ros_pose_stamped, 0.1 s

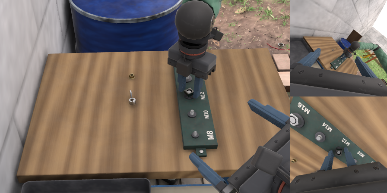R 647 -338 889, 0 1 -100, -64 77 1, 34. L 726 32 1135, 26 -94 -23, -86 -33 40, 110. Camera 932 389 1575, -16 -72 -68, -97 24 -1
right_pose: {position: {x: 0.6467, y: -0.3383, z: 0.8892}, orientation: {x: 0.342, y: -0.940, z: -0.003, w: 0.001}}
right_gripper: {position: 0.0339}
left_pose: {position: {x: 0.7259, y: 0.0317, z: 1.1347}, orientation: {x: 0.708, y: -0.334, z: 0.407, w: 0.471}}
left_gripper: {position: 0.1100}

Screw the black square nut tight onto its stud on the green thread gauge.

right_pose: {position: {x: 0.6471, y: -0.3379, z: 0.8895}, orientation: {x: 0.559, y: -0.829, z: 0.000, w: -0.002}}
left_pose: {position: {x: 0.7258, y: 0.0316, z: 1.1346}, orientation: {x: 0.708, y: -0.334, z: 0.407, w: 0.471}}
